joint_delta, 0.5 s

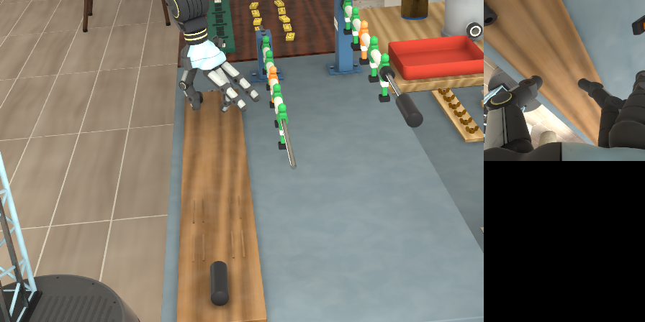R joints -67 88 -43 111 115 41 -27, 552 217 64, 12 -3 -99, 87 -47 11, 68, tips 0 -54 176, 30 125 157, 0 37 178, -30 124 157. Torso joints 871. Camera 853 -1588 873, -11 87 -48, 99 9 -8

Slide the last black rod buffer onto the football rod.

R430485502481418511448484t500514499i500499501m500489498r500499501 T498
